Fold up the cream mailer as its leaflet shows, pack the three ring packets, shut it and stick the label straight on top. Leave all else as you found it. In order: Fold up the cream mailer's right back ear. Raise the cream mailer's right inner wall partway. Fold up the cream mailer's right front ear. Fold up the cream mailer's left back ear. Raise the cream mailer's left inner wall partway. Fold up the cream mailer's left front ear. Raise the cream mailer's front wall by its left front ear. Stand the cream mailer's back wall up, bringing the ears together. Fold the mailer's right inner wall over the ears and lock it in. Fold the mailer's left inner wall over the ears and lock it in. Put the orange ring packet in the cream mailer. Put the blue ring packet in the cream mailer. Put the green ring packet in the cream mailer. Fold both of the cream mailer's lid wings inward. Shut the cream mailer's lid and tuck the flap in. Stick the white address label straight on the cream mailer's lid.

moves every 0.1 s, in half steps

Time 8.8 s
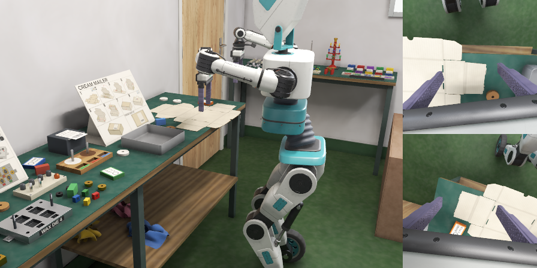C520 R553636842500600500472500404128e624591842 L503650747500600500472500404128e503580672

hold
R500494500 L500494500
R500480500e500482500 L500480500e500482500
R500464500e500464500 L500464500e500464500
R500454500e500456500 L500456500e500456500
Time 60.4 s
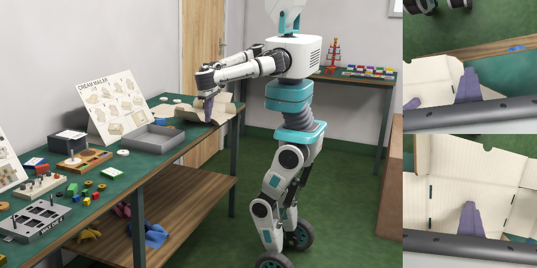C520 R510677802488597477454474415000e582597854 L508668753502600503452504413000e501599676

L521476539509500494500
L524484545509500494500
L527498550507500495500
L528512554507500495500
L525526550507500497500
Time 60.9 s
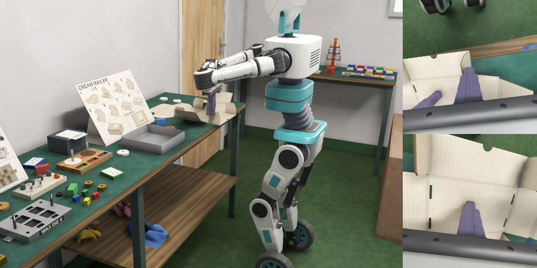C520 R510677802488597477454474415000e582597854 L515666766506599511452513413000e500601684

L521538541507500497500
L515546529505500497500
L509548518
L502532509502500498500
L502508502502504500500
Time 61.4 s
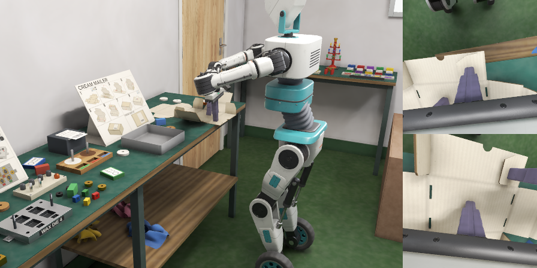C520 R510677802488597477454474415000e582597854 L519676773508599514452516414000e501607689

L503474494497528504500e492476509
L509446485491556504500
L513452476493566507500
L516474469495568505500
L517486465495568505500
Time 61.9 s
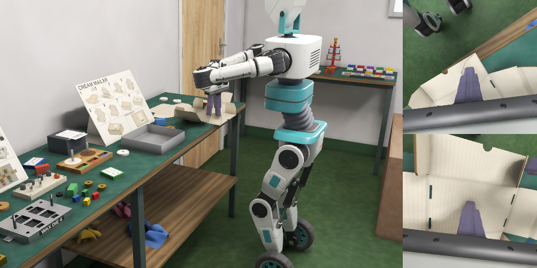C520 R510677802488597477454474415000e582597854 L522666768508600506417510445000e499600691

L517488467497566506500
L516494469497566506500
L514500472497568506500
L509510477499568506500e499490496
L506518481499568504500
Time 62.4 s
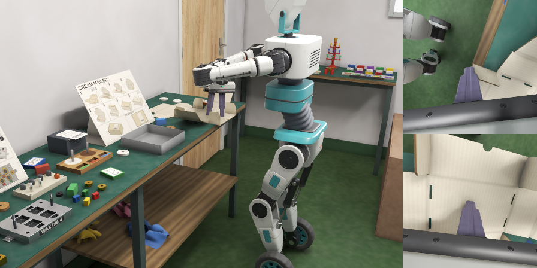C520 R510677802488597477454474415000e582597854 L526665760504600500400504501000e499597689

L505520483499568504500
L507520487501562504500
L503512493502538502500
hold
L498502500
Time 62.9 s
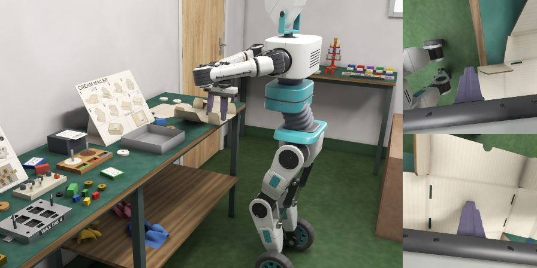C520 R510677802488597477454474415000e582597854 L528669757500600500413500549000e499597687

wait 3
L498502502
hold
L498502502
hold
hold
L486502508
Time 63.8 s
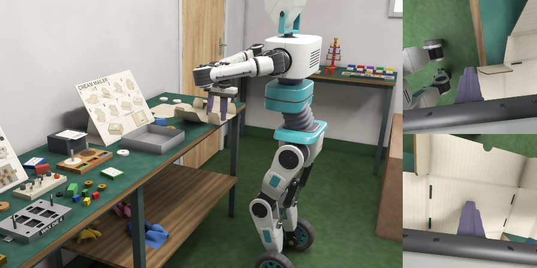C520 R510677802488597477454474415000e582597854 L527669757500600500412500548000e499598687

L475502513
L480500510
L491496504
L489486506500500502500
L484476509
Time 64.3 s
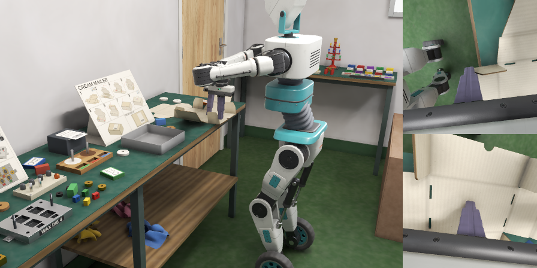C520 R510677802488597477454474415000e582597854 L524667759500600499413501548000e499597688

L477470514
L470470519
L463472521
L459474524
L454482526
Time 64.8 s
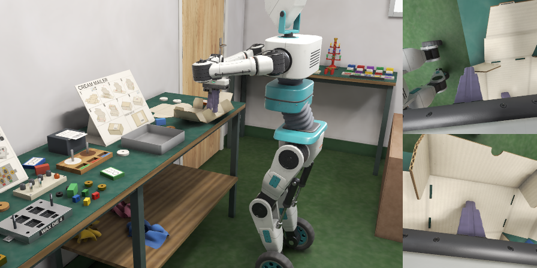C520 R510677802487597477454474415000e582597854 L516660763501600499413501549000e498593690

L454490528e498486512
L452498527
L454506526
L457514522
L461514521502500500540
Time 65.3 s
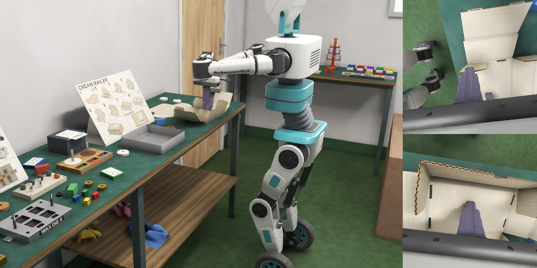C520 R510677802487597477454474415000e582597854 L505659770500600499413500548000e498591695

L471496515500500500540
L475476511500500500540
L463478521500500500540
L447492532498500500540
L438500535498500498540
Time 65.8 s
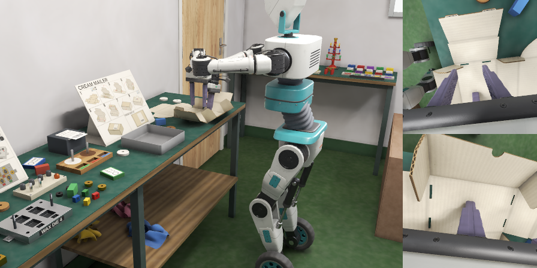C520 R510677802487597477454474415000e582597854 L494655775501600498413502548070e498590700

L438502535500500498540
L438504535500500498540
L438508537500500500529e509494549
L438516535501500504500e510494545
L441524531503500507500
